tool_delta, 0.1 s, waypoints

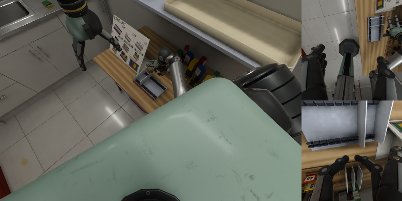R 52 717 560, -12 97 20, -69 -23 68, 13, tips 0 -16 145, 23 97 134, 0 15 147, -23 102 130. L -189 317 327, 0 100 0, 86 0 52, 126, tips 0 76 145, 23 -74 147, 0 -74 147, -23 -74 147. Base. Head -31 66. Camera 821, 0 91 41, 100 0 0

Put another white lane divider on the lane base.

R426483504501501500499t500498500i500505495m500500499r500499501 L501499501500500500500 B500500500 E501497
